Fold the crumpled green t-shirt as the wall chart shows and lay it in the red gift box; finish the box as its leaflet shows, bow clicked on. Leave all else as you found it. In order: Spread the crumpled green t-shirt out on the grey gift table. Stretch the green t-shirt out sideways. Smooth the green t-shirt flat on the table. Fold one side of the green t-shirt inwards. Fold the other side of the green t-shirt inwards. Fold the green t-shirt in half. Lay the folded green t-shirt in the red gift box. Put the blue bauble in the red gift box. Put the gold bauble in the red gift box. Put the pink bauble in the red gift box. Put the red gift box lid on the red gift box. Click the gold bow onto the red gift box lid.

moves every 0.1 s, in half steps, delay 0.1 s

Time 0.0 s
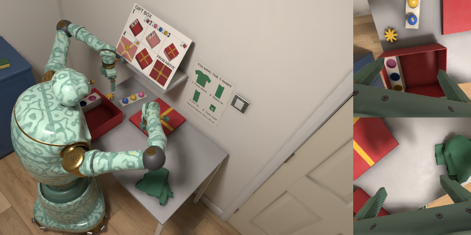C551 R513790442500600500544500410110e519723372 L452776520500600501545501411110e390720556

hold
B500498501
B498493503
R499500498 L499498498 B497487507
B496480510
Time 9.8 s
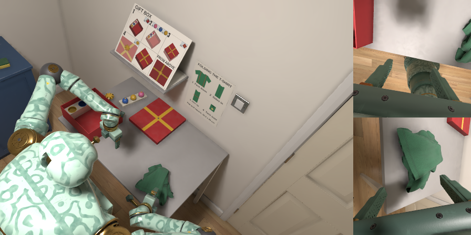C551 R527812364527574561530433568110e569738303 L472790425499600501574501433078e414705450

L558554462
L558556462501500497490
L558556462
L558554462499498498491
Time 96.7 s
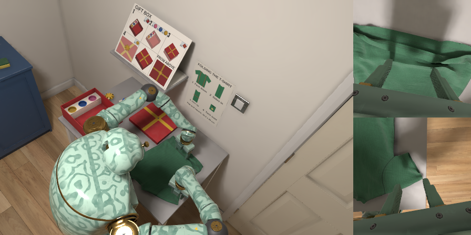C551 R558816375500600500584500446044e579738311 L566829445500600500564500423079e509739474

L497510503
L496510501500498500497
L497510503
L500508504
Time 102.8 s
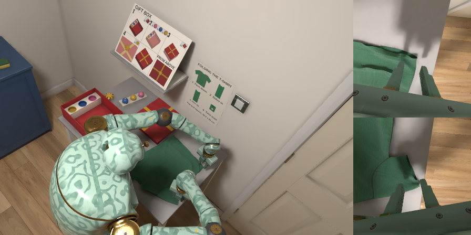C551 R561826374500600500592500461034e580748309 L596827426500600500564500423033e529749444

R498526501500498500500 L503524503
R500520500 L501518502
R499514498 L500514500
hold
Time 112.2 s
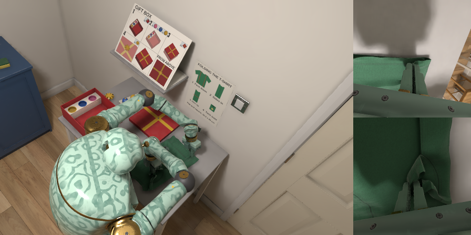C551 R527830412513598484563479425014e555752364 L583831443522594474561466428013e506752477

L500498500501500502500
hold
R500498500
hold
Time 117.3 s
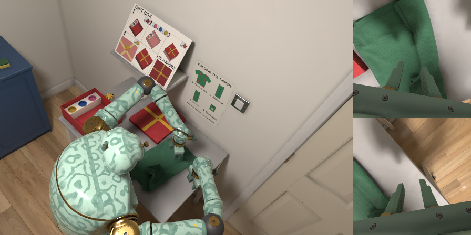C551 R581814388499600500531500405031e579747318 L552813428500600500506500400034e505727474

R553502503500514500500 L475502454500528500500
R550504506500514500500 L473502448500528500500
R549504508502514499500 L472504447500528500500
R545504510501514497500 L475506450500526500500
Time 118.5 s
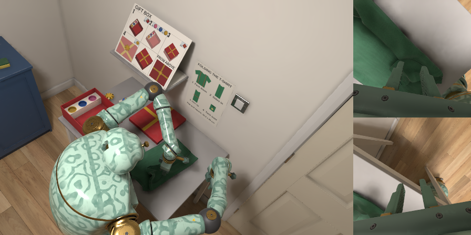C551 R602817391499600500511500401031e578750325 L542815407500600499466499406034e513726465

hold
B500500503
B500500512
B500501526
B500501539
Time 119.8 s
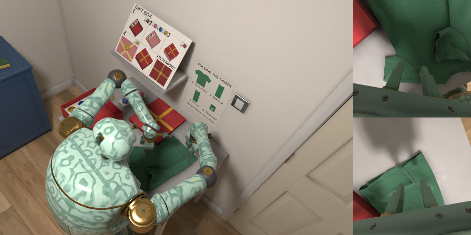C551 R573817448499600500550500413031e576750380 L512815438500600499507499400034e458726480

B499501554
B499501544
B500501532
B500501520
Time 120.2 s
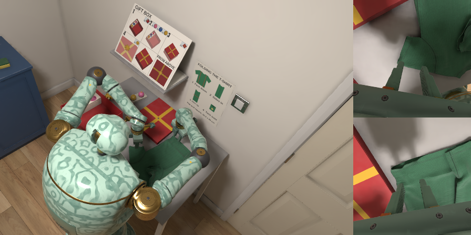C551 R556817465499600500563500422031e571750397 L497815445501600499522499403034e440726479

hold
hold
hold
hold
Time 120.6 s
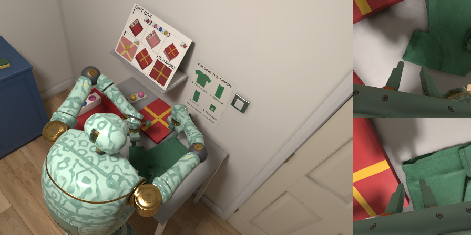C551 R553817467499600500565500424031e570750399 L495815446500600500525499403034e438726479

hold
R500502504 L499504503
R501508508 L498512505
R501516513 L495520509500502500500
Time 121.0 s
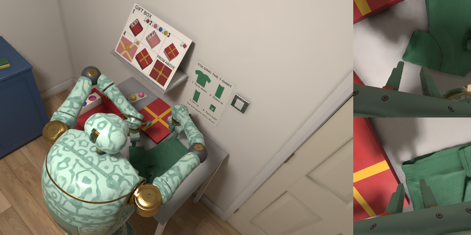C551 R554817468499600500565500424031e569751400 L495816447500600500524499403034e438727479

R502520516 L494526511
R502524516 L494530511500502500500
R502526514 L496532510500504500500
R502528510501500497500 L498534505
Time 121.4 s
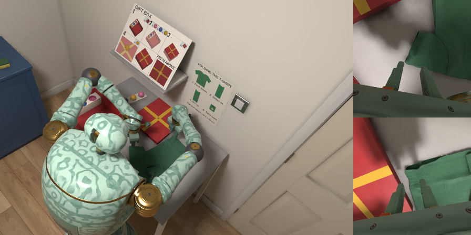C551 R554822472499600500565500424031e565755403 L494822449500600499523499403034e438731480

R503530507 L499534503
R501528504 L500532500502502499500
R501528502 L499530498
R500522500 L500522500
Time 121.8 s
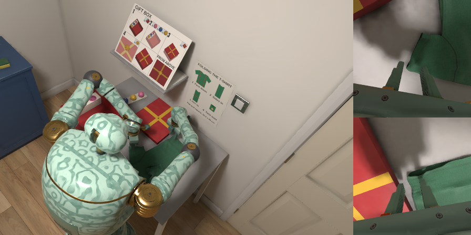C551 R555829473500600500565500424031e563759404 L494830450500600500521500402034e440736481

R500514500 L500516500
R500506500
hold
hold
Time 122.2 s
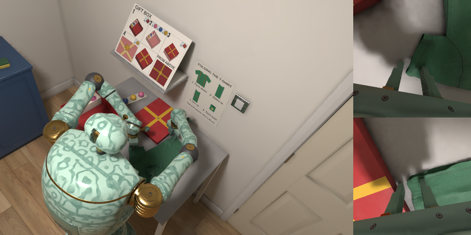C551 R555832473500600500565500424031e562761404 L494833450500600500521500402034e441737481

L499500498
R499500498 L499502498
R499504498 L499504498
R500506500 L500504500
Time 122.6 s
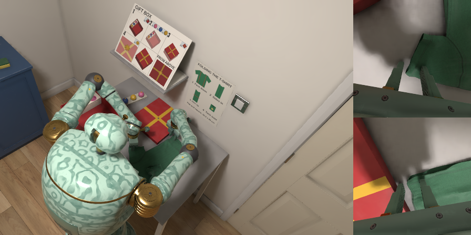C551 R555832473500600500565500424031e563761404 L494833450500600500521500402034e441738481

R500504500 L498504501
R499504498 L497504499
R499506498500500500494 L499504498500498500493
R501506497 L500504496
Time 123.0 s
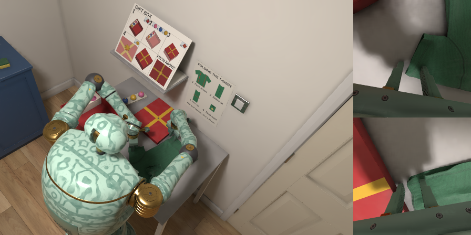C551 R555833473501600500565500424026e562761404 L494834450501600500522500402030e441738481

R503506497500500500493 L500504494501500502491
R504504494 L500504494
R504506494501500502493 L500504496500500500492
R507506495 L501504493
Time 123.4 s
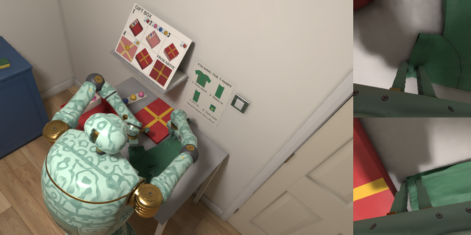C551 R556833472500600500565500424012e563761403 L494834449500600500522500402012e442738481

R507506495498500501496 L501504493500500500496
R506504493 L501504493
R507506495500500500495 L501504493500500500495
R507506495 L501504491
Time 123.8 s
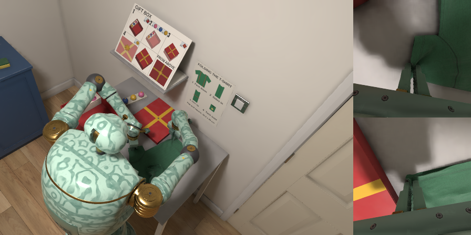C551 R557833472500600500565500424003e564761403 L494834448500600500522500402003e443738480

R506506493 L501504493
hold
hold
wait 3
R503502497 L501498497500498500500
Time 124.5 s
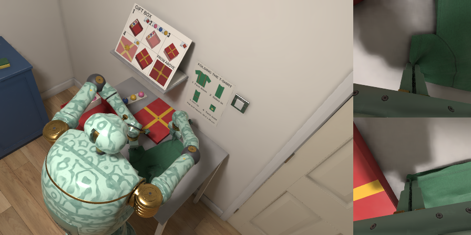C551 R557833471500600500565500424003e565761402 L494834447500600500522500402003e443739480

R503500497 L503490497501496502500
R505496496 L504478494501494502500
R505492496 L506468493502490499500
R504488494 L507464491502488499500
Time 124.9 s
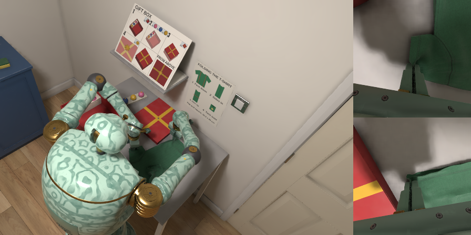C551 R558832471500600500565500424003e566761401 L495830446500600500527500404003e443736480

R504488494 L508464488500488500500
R507488495 L510466487501488502500
R505488496 L512466487501488502500
R504490494503500503500 L515468483501486502500
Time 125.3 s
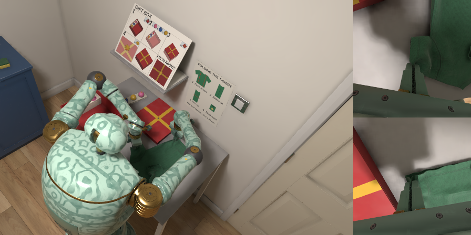C551 R559830470500600500565500424003e568759400 L498822443499600501536501407003e445732478

R504492494506500504500 L515470479502486499500
R506492493506500504500 L516472476503486501500
R505492491504500505500 L518474475501484502500
R503492492505500507500 L520476475501484502500
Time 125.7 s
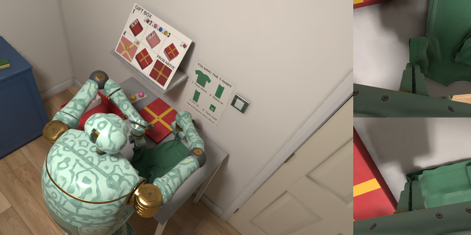C551 R560828468497600504565505424003e572759397 L501816438498600502546502411003e449728476

R506494493507500506500 L522480474502486499500
R507496491507500506500 L522484474502484499500
R507496491507500506500 L524486473503484501500
R507496491509500505500 L524486473503484501500
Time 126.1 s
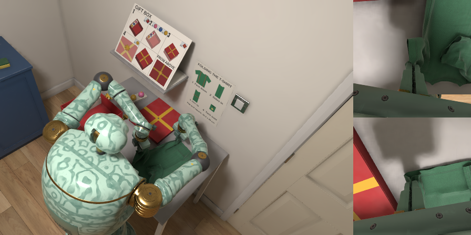C551 R562827466492599509564512424003e576759392 L506812433497600503557504418003e455727472

R507496491509500507500 L525488471503484501500
R507496491507500508500 L525492471503484501500
R507496491507500508500 L525496471503484501500
R507498491509500507500 L523500471504484500500
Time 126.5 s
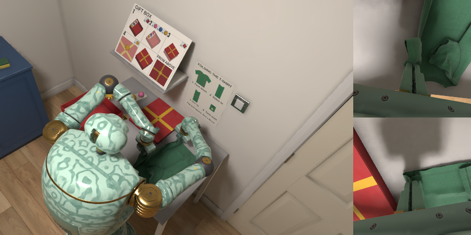C551 R563827464487598515563520425003e580760387 L512810426496600505566506425003e463727467

R509500490509500507500 L523506471505484502500
R509502490509500507500 L524510473505484502500
R510504492510500509500 L524512473504484500500
R507504491510500509500 L524514473504484500500
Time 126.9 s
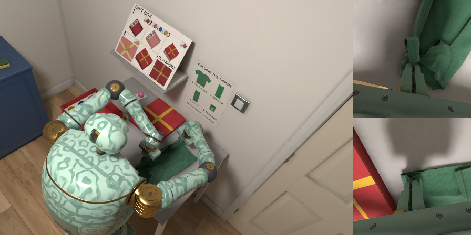C551 R565827463482596522562529427003e584762381 L517812420494599508575510435003e471728460

R507504491507500508500 L522516474505484502500
R508504493507500506500 L520520475505486502500
R506506493507500506500 L519522477504486500500
R506506493506500504500 L520524479504486500500
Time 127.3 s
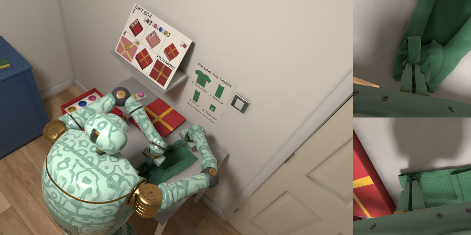C551 R567828461477593528560536429003e586765376 L522817415491599511582513444003e478732454

R506504493506500504500 L518526480504486500500
R506506493504500505500 L516526481507486501500
R506506493503500503500 L515528483507486501500
R504506494 L512530487504488500500
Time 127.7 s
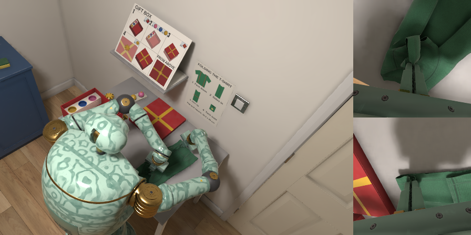C551 R569830459474592531559540430003e587767373 L526823410488598514587517454003e484737447

R502506495 L509528490504488500500e515530483
R501504497 L506522493504490500500e511532489
R499502498 L503516497503494501500e504532499
R499500498 L501508497502496499500e501522502
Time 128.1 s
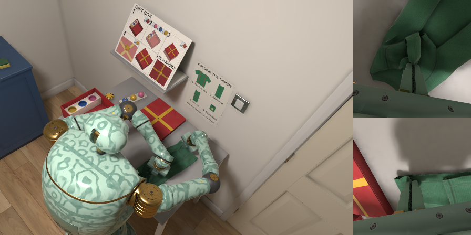C551 R569831459474592531559540430003e587767372 L528828409486598516590519461003e486744445

L499502498502498499500
hold
hold
hold
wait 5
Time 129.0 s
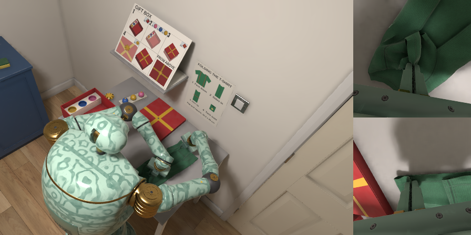C551 R569831459474592531559540430003e587767372 L528828409487598516590519462003e486745445

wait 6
R498498501 L501500497e502510499
R498498501501500502500 L505502496e502518499
R498496501 L507502495498500501500e502522499
L506502493e500522500
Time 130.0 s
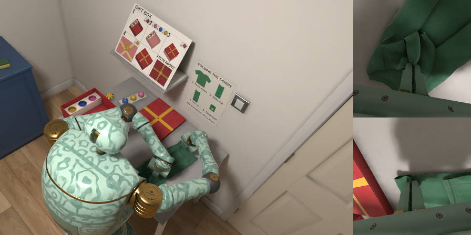C551 R569831459474591531559541430003e587767372 L529829408486598516590519461003e486748445

L503502497
hold
hold
hold
R499498498499500498511 L500500500502500499511
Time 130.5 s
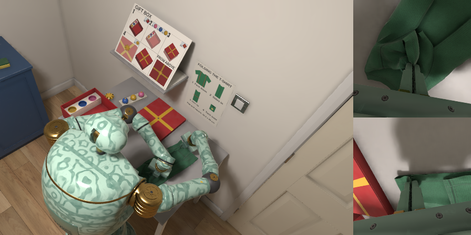C551 R569831459474591531559541430003e587767372 L529829408486598516590519461003e486749444

R499496498496498495500
hold
hold
hold
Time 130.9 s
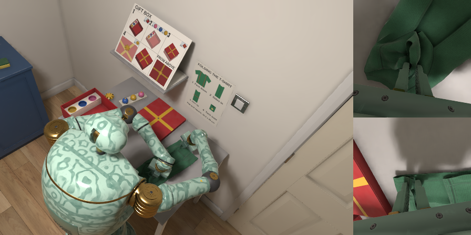C551 R569830459475592529561538430014e587766373 L529829408486598516590519461014e486749444

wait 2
R500500496499502498500 L502498495497500499500
R503500492497502497500 L507500491497502497500e499512503
R508498488494500496500 L512500487496504495500e499522503
R512498487493500494500 L517500483493504494500e500528500
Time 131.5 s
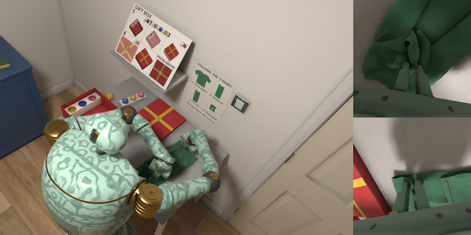C551 R570831457477594527561535429014e587766373 L531829406489598514590516460014e486752445

R511500485493500494500 L518500480493504494500e499526498
R510500483493500494500 L516502481493504494500e500522496
R509500486493500492500 L515500483491504495500e497516499
R508500488493500492503 L512500487491506495500
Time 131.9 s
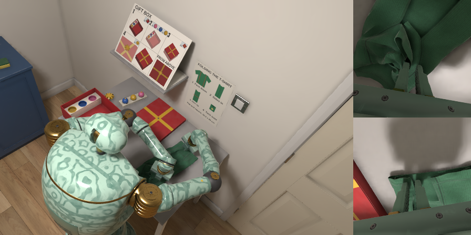C551 R572831454482596522562528427014e588764372 L535829402493599509589510456014e486756444

R505500491491500495500 L507500491493506494500
R501498493491500495500 L503498497494504496504
R500494494493500494500 L502494499496504495500
R499490496495500493504 L500490500497504497505
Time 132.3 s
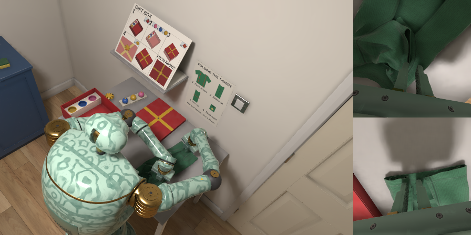C551 R573830452486598516563521426017e587762374 L536829401497600504588505452018e485757446

R500486496495500493500 L500486500497504499500
R500484496494500496503 L500484500497506499503
R500480496494500496500 L501480502499506496500
R500476496493500494503 L499476503499504496503
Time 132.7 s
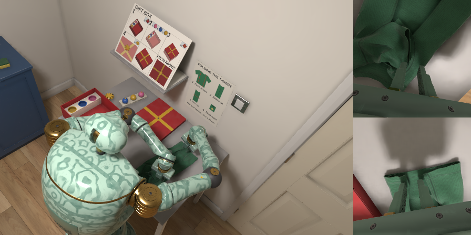C551 R573827452490599512564516425024e587759375 L536826401499600502586503449023e484755447

R499474496493500494500 L499474503497504499500
R499474498494500496500 L500472504497504499500
R499474496494500496500 L500472504497504499500
R499474498496500495503 L498474505497504499504
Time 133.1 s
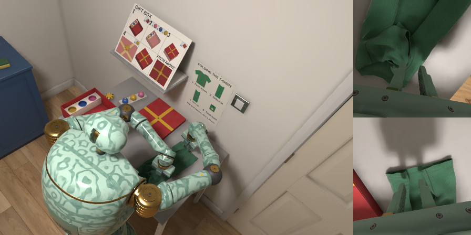C551 R573821451494600507564510424027e587755377 L536820402500600500584500446026e483752450

R499478498497500497500 L497478503
R501484497497500499500 L499484503500502500500
R501492497497500499500 L498492501500502500500
hold
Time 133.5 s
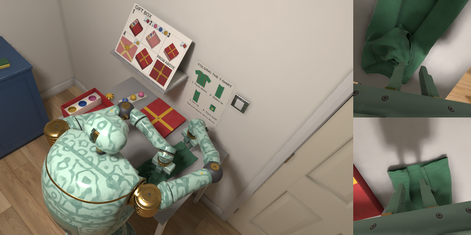C551 R574818451496600505564507424030e586753378 L536816403500600500583500445030e482750451

hold
L495500504500500500497
L490500506500502500495
L483500511
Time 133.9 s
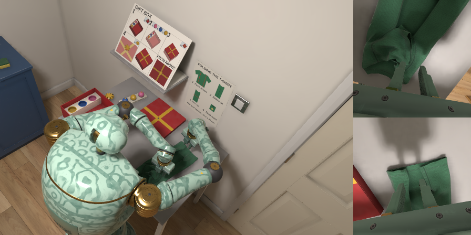C551 R574818451496600505564507424030e586753378 L535816404500600500583500444025e481750452

L478500515500504500496
L474502517
L474504515500504500496
L474504515500506500500
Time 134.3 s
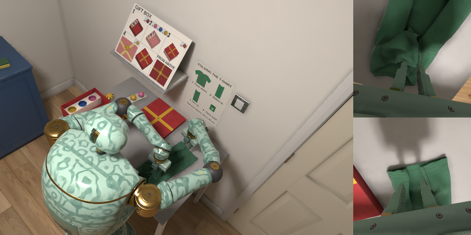C551 R574818451496600505564507424030e586753378 L530817407501600500581499442017e477749457

L476504516500506500497
L478506515501504502500e484508519
L477506513501504502496
L478506511500504500500
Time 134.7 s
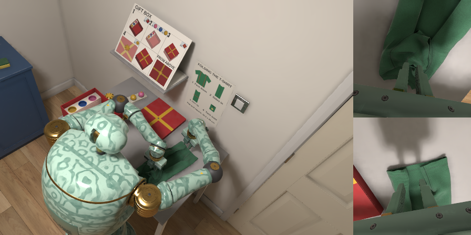C551 R573818451496600505565507424030e587753378 L525818411500600500579500439010e474751461

L480508510500504500500
L482510509500504500500
L483510511500504500500
L483516511
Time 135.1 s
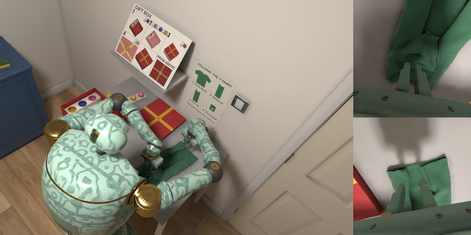C551 R574818451496600505564507424030e587753378 L521821413500600500577499436010e470751465

L482522509501502502503
L485526506500504500500
L487526505500504500495
L493524503
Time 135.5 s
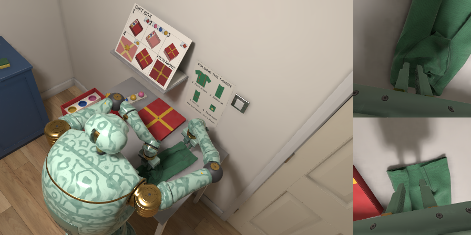C551 R574818451496600505564507424030e587753378 L518826415500600500575500434009e468754466

L501520497500502500500
L511516489
L517510484
L520504481
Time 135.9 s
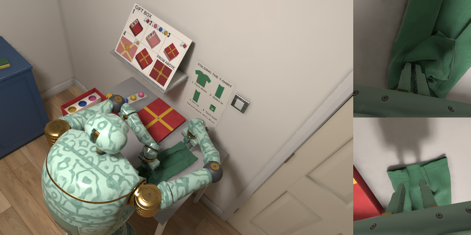C551 R574818451496600505564507424030e587753378 L520830413500600500575500434007e470756464

L522502478
L523500478
L525498477
L527500476
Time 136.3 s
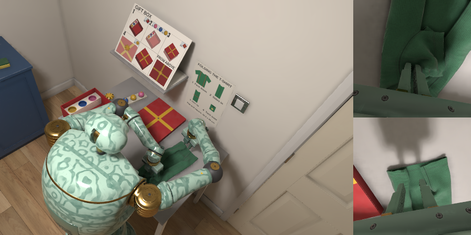C551 R574818451496600505564507424030e587753378 L525830409500600500575500434007e475757459

L526500474
L524500475
L524498475e517510474
L523498478
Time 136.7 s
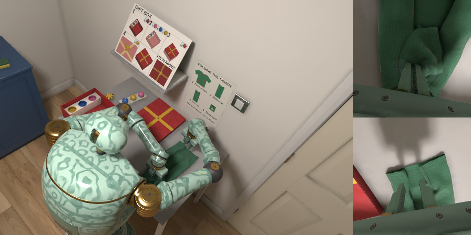C551 R574818451496600505564507424030e587753378 L531830403500600500575500434007e480758453

L522500480
L520500481
L517500483
L512498487
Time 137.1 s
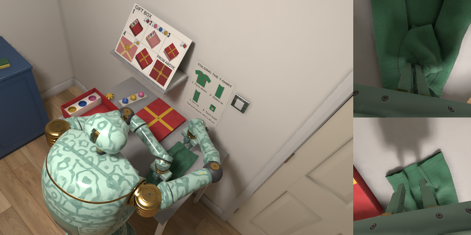C551 R574818451496600505564507424030e586753378 L535831399500600500575500434007e483759448

L508498493500500500503
L505496496
L503492497500500500503
L502484499
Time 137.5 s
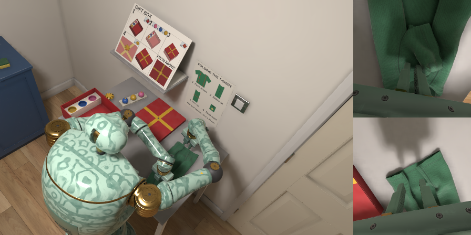C551 R574818451496600505564507424030e587753378 L537830398499600500575500434013e484758446

L502478499499500498503
L502472499
L503466501502500499503
L502464499
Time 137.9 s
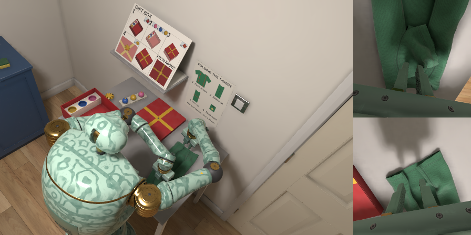C551 R574818451496600505564507424030e587753378 L537824398500600500575500434019e485754447

L500466500
L500474500
L500482500
L500490500
